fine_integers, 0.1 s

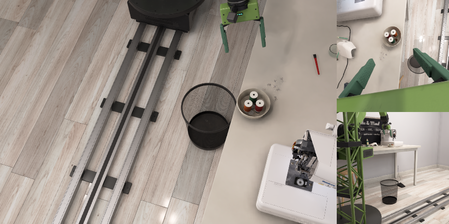R 993 61 940, 52 3 -85, -24 -95 -18, 104. Base. Camera 1718 -279 2062, -45 4 -89, 25 97 -8
99345,6104,94007,-28860,4286,-8102,10378,0,0,0

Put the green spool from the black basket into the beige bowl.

done
